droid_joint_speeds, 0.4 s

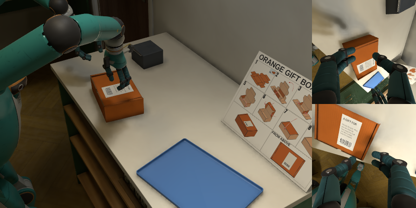R joints 128 53 -119 95 130 -56 116, 489 -112 178, 3 18 -98, 36 -92 -15, 37, tips 0 -28 146, 12 26 147, -12 26 147. L joints 95 74 -80 121 78 -59 -123, 486 151 167, 43 -24 -87, 84 -24 48, 40, tips 0 29 146, 12 -28 147, -12 -28 147. Torso joints 480. Base. Camera 130 -1244 947, 33 73 -60, 91 -42 -1

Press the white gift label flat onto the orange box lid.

[-0.14, 0.36, 0.12, 0.00, 0.05, -0.13, -0.65, 0.71, 0.000, 0.000, 0.000, 0.000, 0.000, 0.000, 0.000, 0.000, 0.000, -0.01, 0.00, 0.00, -0.01, 0.00, 0.01, -0.01, 0.68, 0.000, 0.000, 0.000, 0.000, 0.000, 0.000, 0.000, 0.000, 0.000, 0.001, 0.000, 0.000, 0.000]
